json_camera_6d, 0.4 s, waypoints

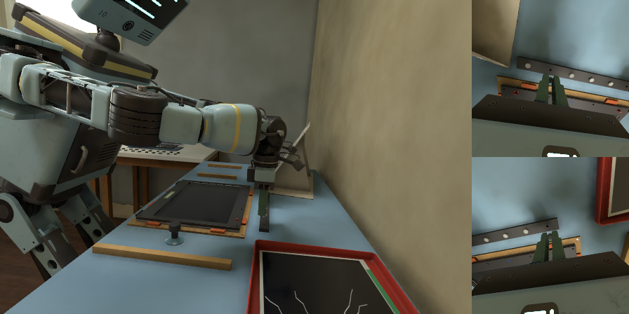R 70 140 676, -5 98 19, -12 19 -97, 8. L 100 102 874, -5 98 19, -13 18 -97, 8. Base. Camera 311, 5 -98 -19
{"right": {"position": [0.070, 0.140, 0.676], "rotation": [0.991, 0.073, -0.112, -0.124, 0.187, -0.975], "gripper": 0.008}, "left": {"position": [0.100, 0.102, 0.874], "rotation": [0.990, 0.069, -0.122, -0.132, 0.180, -0.975], "gripper": 0.008}, "base": [0.000, 0.000, 0.000]}

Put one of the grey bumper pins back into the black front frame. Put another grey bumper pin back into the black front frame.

{"right": {"position": [0.009, 0.144, 0.642], "rotation": [0.991, 0.077, -0.112, -0.124, 0.187, -0.974], "gripper": 0.000}, "left": {"position": [0.039, 0.102, 0.871], "rotation": [0.990, 0.073, -0.122, -0.133, 0.180, -0.975], "gripper": 0.000}, "base": [0.000, 0.000, 0.000]}
